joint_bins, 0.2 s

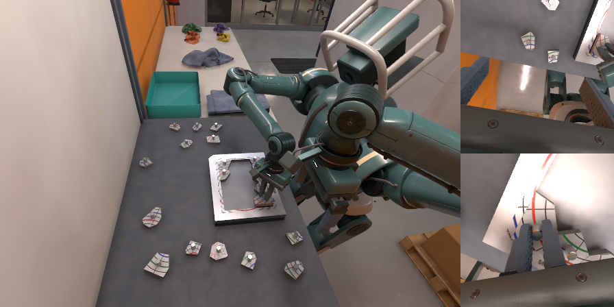R joints 99 -1 -98 112 -93 76 -109, 287 99 74, 10 10 -99, 68 -74 -1, 13. L joints 6 124 28 118 -43 99 -140, 285 304 324, 0 0 -100, 0 -100 0, 110. Torso joints 374. Base. Camera 502 551 693, -14 -72 -68, -99 13 6

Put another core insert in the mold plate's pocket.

126 128 126 128 126 127 129 0 128 128 128 128 128 128 128 255 128 128 128 128
